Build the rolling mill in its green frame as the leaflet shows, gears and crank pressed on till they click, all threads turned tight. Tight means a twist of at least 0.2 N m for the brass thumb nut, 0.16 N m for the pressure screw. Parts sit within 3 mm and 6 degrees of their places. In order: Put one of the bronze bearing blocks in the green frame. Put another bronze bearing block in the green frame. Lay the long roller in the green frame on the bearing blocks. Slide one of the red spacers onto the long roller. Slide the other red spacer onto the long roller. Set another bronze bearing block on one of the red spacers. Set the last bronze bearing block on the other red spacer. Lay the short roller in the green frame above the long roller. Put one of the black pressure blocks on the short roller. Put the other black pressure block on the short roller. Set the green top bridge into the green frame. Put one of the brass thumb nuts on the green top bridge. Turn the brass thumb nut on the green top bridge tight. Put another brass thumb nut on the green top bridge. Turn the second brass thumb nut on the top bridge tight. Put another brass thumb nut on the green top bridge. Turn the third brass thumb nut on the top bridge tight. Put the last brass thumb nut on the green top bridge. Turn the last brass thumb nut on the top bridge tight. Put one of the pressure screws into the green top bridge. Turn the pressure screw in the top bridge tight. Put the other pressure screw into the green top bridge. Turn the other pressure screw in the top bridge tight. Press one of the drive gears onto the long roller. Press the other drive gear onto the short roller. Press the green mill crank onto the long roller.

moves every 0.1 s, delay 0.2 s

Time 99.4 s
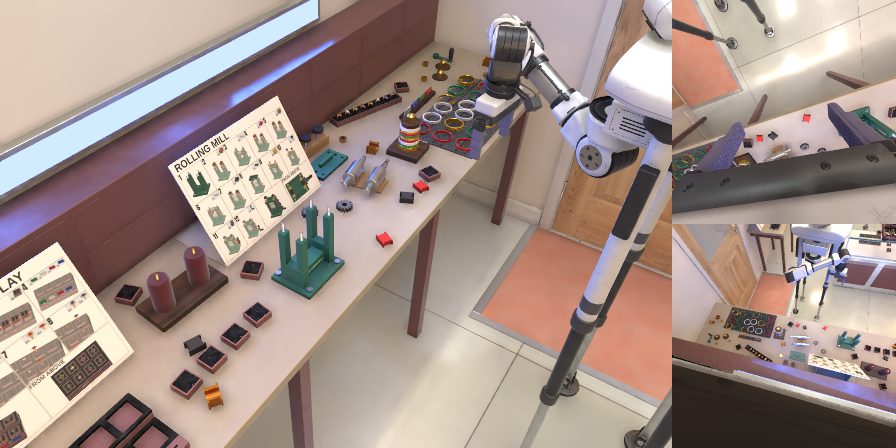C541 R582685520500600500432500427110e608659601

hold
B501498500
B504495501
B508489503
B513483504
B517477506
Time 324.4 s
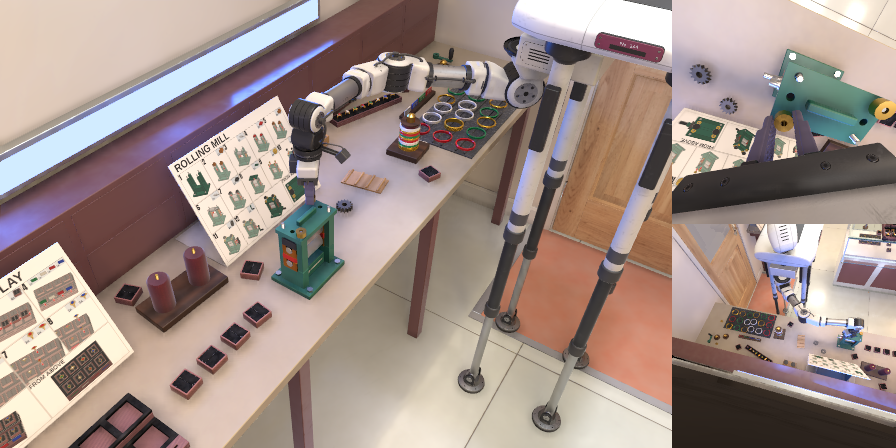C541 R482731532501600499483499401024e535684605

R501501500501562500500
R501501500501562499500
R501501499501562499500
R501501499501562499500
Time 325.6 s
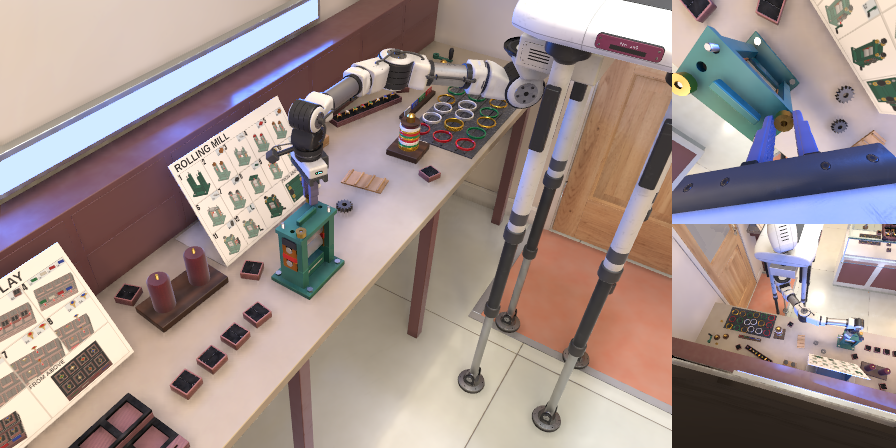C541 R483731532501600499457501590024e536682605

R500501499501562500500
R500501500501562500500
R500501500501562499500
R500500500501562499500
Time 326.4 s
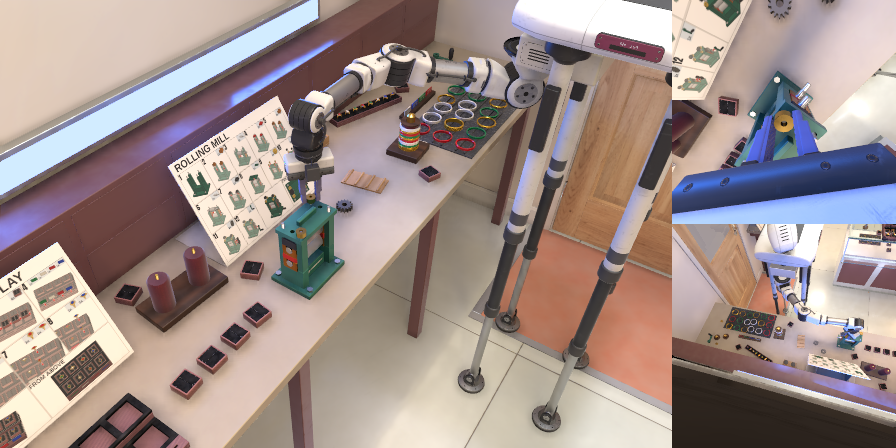C541 R483731532501600499597500524024e536679605

R501500500500502499500
R500500500
hold
hold
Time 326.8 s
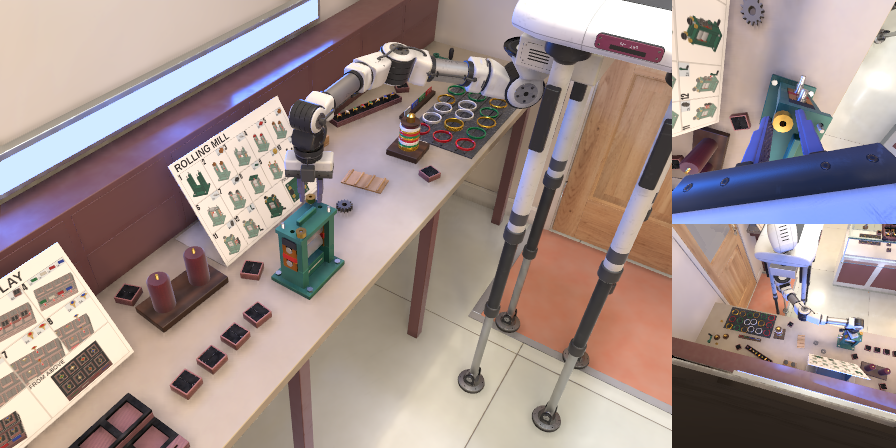C541 R483731532501600499600499491031e536678605

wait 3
R500500500500476500500
R500500500499452500500
R500500500499440500500
R499500500499439501500
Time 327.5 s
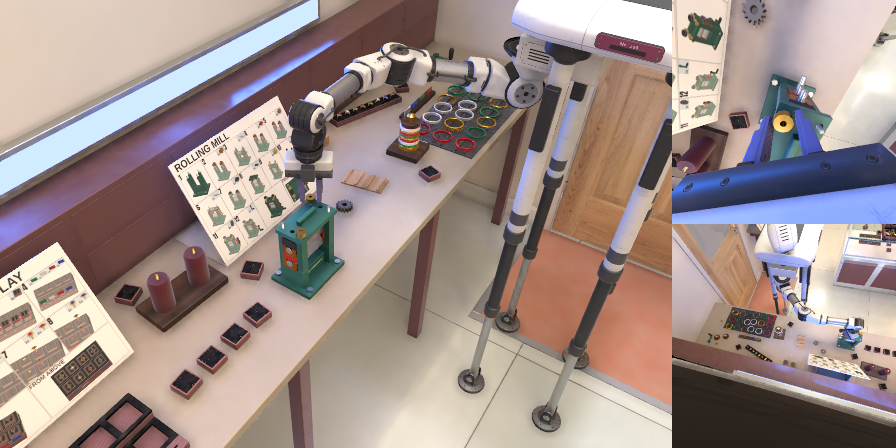C541 R483731532501600499600499502030e536678605

R500500500499438501500
R500500500499438500500
R500500500499439500500
R500500500499439501500
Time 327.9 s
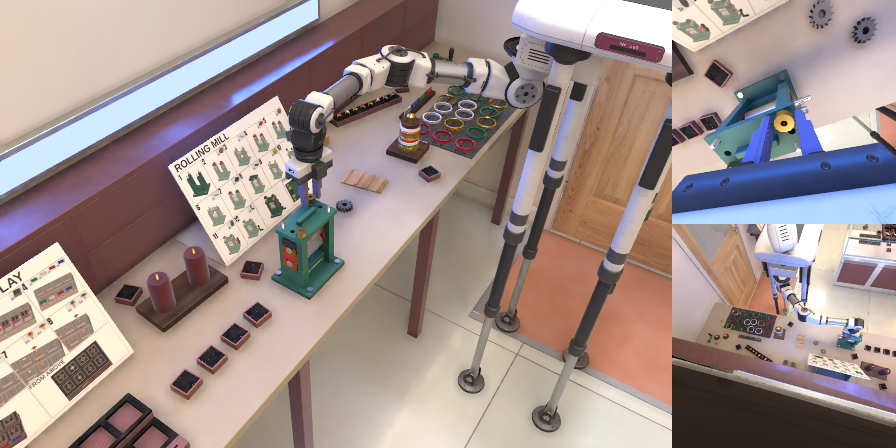C541 R483731532501600499563500578030e536680605

R500500500499439501500
R500500500499438501500
R500500500500438500500
R500500500500439500500
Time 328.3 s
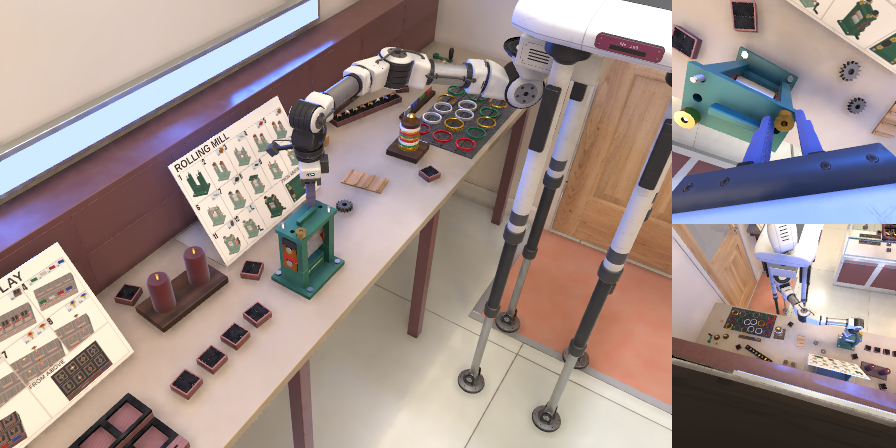C541 R483731532501600499492501600030e536681606

R500500500499439500500
R500500500499439500500
R500500500499439500500
R500500500499439500500
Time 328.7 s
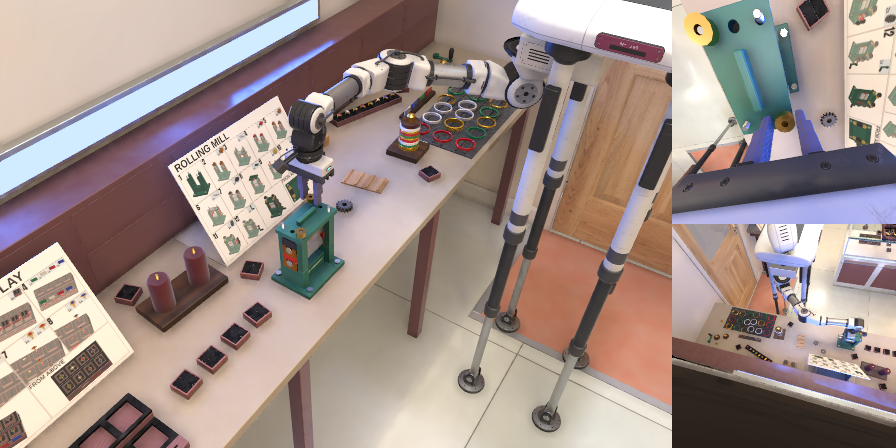C541 R483731532501600499413501549030e536682605

R500500500499438500500
R500500500499438501500
R500500500499439501500
R500500500499439500500
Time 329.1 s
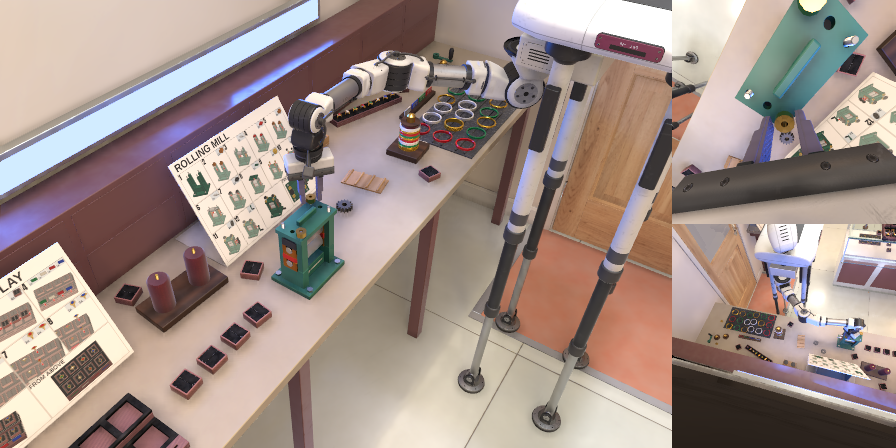C541 R483731532501600499407501464030e535683605

R500500500499439500500
R500500500499438500500
R500500500500438500500
R500501500500443500491
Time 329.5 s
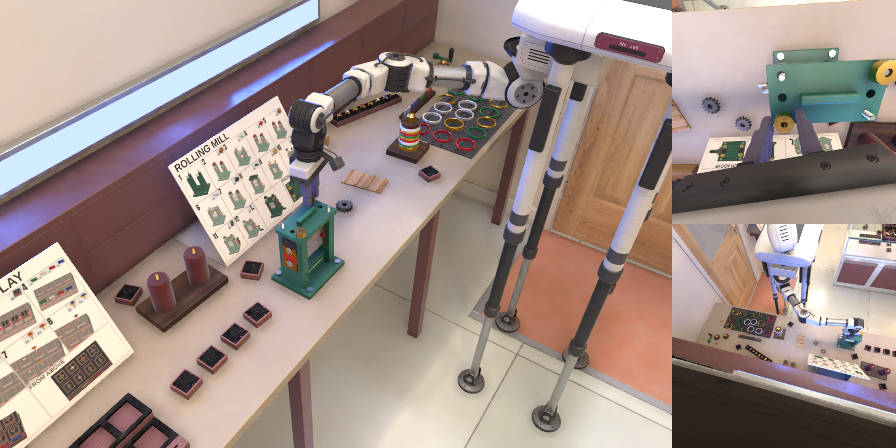C541 R483731532501600499457499410030e535684605

R500501500500463500500
hold
hold
R500500499500504500500
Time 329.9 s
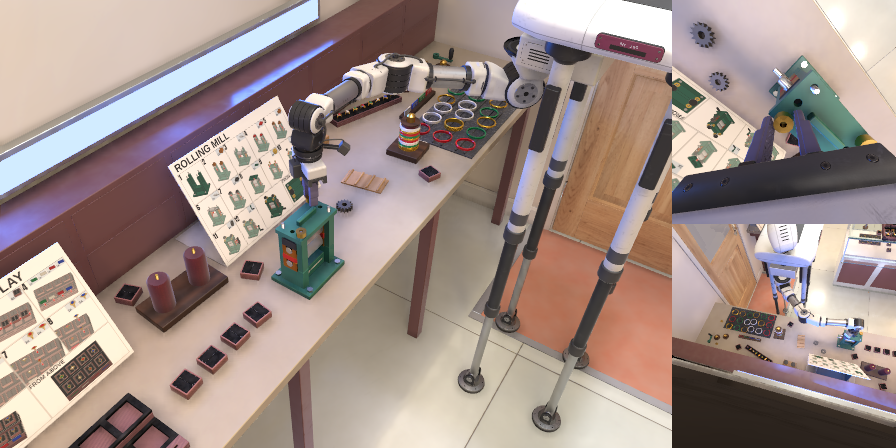C541 R483731532501600499540499408024e535685605

R500500500500524500496
R500500500500546500500
R500500500501559500500e500503501
R500500500501561500500
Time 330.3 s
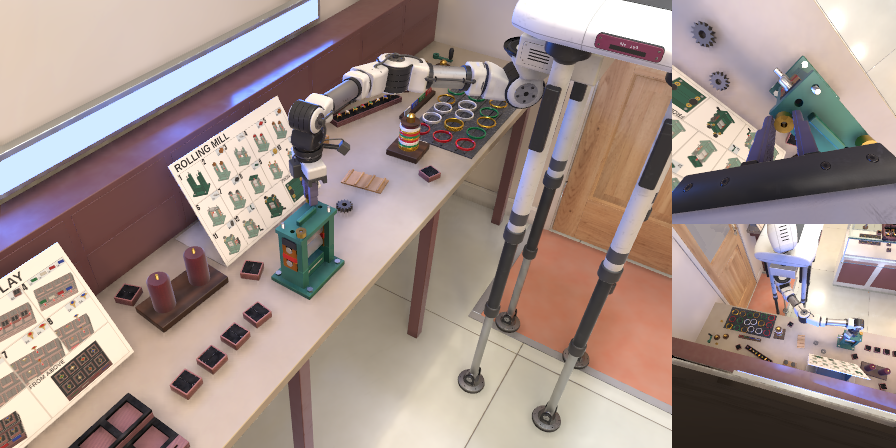C541 R483731532501600499530499405024e535685605

R500500500501562500500
R500500500501562500500
R500500500501561500500
R500500500501561499500
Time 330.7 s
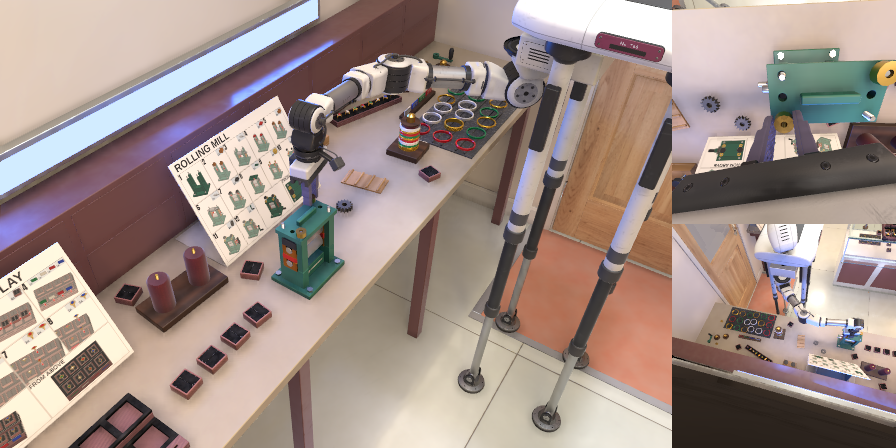C541 R483731532501600499448499414024e535685605

R500500500501561499500
R500500500501562499500
R501500500501562500500
R501500500501561500500
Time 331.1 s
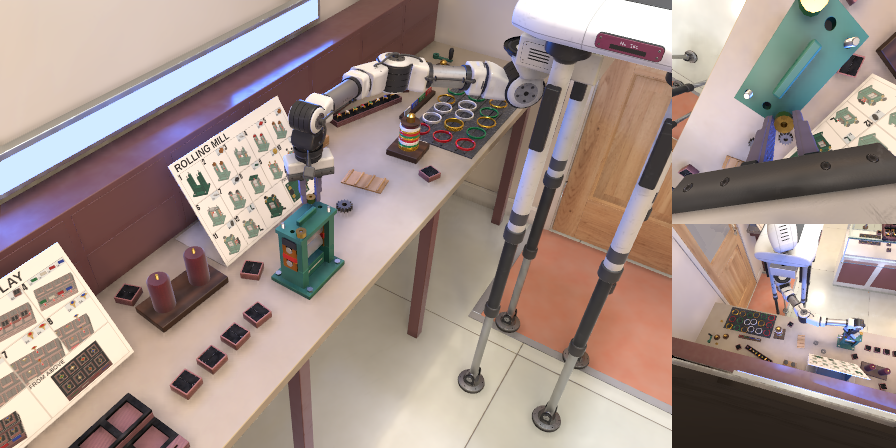C541 R483731532501600499401501484024e535684605

R501500500501561499500
R501500500501561499500
R501500500501562499500
R501500500501562500500
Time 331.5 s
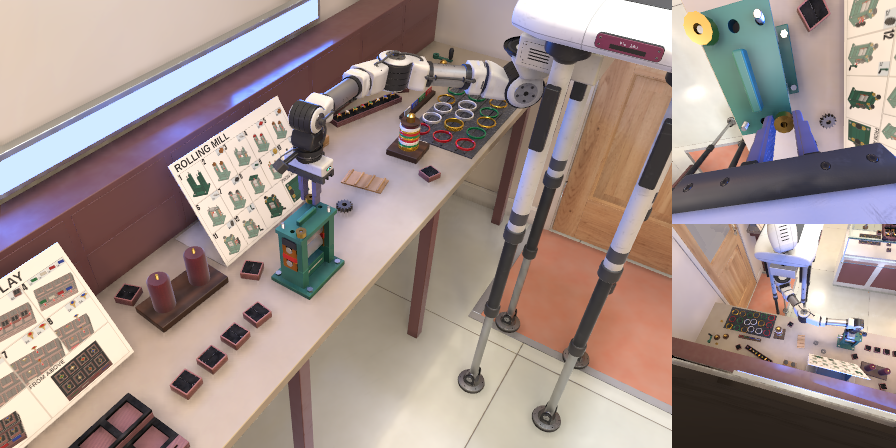C541 R482731532501600499425501566024e535683605

R501500500501561500500
R501500500501561499500
R501500500501561499500
R501500500501561499500
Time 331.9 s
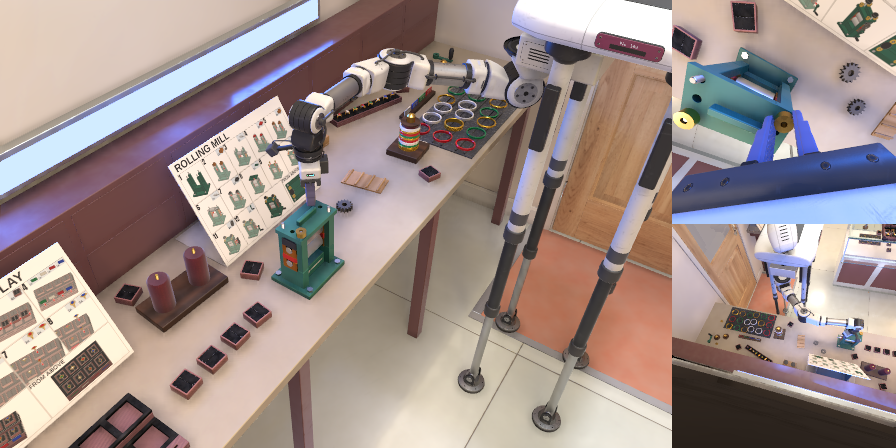C541 R482732532500600499502501600024e536682606

R501499499501561499500
R501499499501562499500
R501499499501562499500
R501499499501557500510
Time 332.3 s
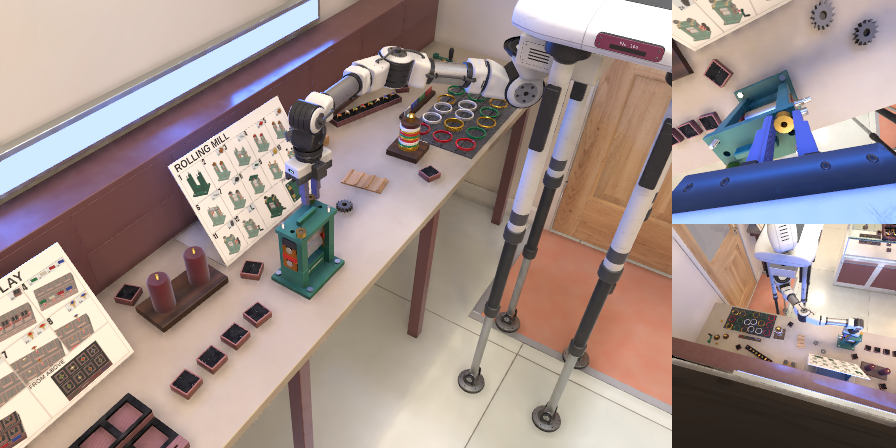C541 R482732532501600499578500563024e536680606

R501499499501537500506
R501499499500515499500
hold
hold
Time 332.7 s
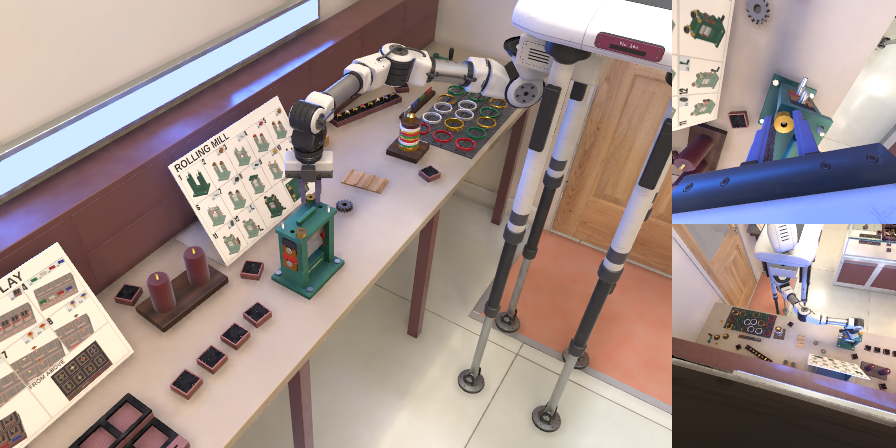C541 R483731532500600499600500493031e536679605

hold
hold
R500500500500476501500
R499500500499452501500
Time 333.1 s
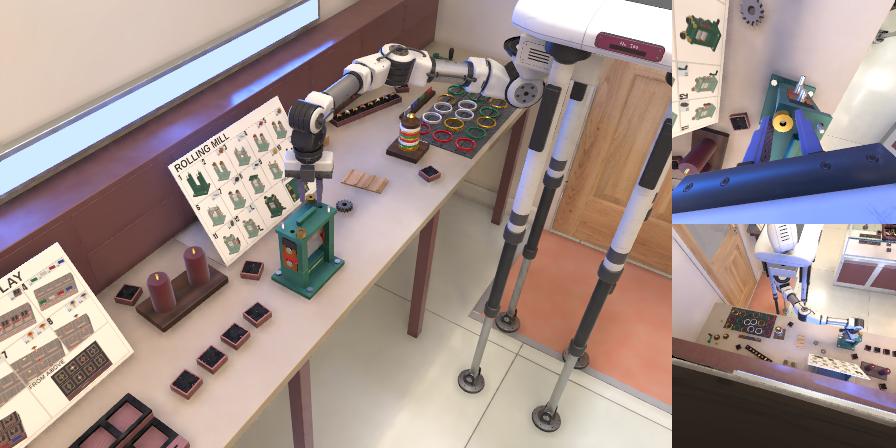C541 R483731532501600499600499491030e536679605

R500500500499439500500
R500501501499439500500
R500501500499439500500
R500500500500439501500
